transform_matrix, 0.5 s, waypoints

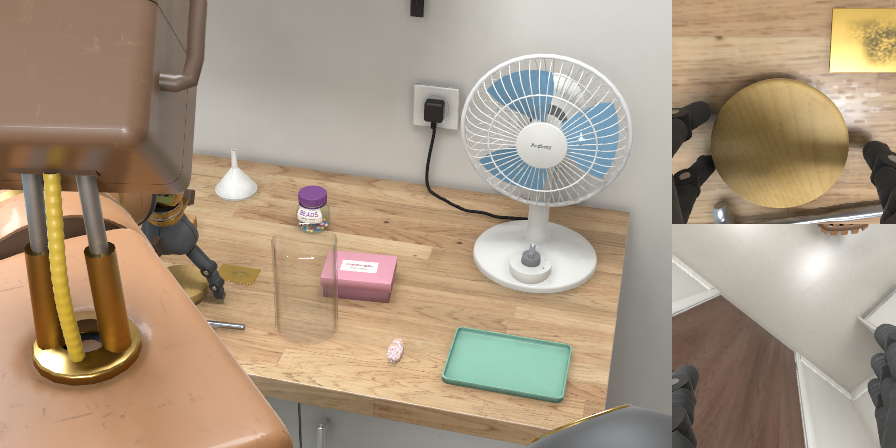R 436 -369 389, 0 0 -100, 0 100 0, 126, tips 0 -75 145, 23 74 147, 0 74 147, -23 74 147. L 397 792 25, 12 10 -99, 65 -76 0, 126, tips 0 70 145, 23 -61 147, 0 -88 138, -23 -60 147. Camera -96 -656 1100, 40 74 -54, 87 -48 -1
right matrix: -1.000 0.000 -0.001 0.436 0.000 1.000 0.001 -0.369 0.001 0.001 -1.000 0.389; gripper: 0.126; thumb: 0.000 -0.075 0.145; index: 0.023 0.074 0.147; middle: 0.000 0.074 0.147; ring: -0.023 0.074 0.147
left matrix: 0.753 0.647 0.118 0.397 0.640 -0.762 0.100 0.792 0.155 0.000 -0.988 0.025; gripper: 0.126; thumb: 0.000 0.070 0.145; index: 0.023 -0.061 0.147; middle: 0.000 -0.088 0.138; ring: -0.023 -0.060 0.147

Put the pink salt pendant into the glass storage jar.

right matrix: -1.000 0.001 0.000 0.434 0.001 1.000 0.001 -0.371 0.000 0.001 -1.000 0.390
left matrix: 0.664 0.711 0.232 0.453 0.713 -0.696 0.092 0.796 0.227 0.104 -0.968 0.079; thumb: 0.000 0.071 0.145; index: 0.023 -0.061 0.146; middle: 0.000 -0.097 0.133; ring: -0.023 -0.061 0.146
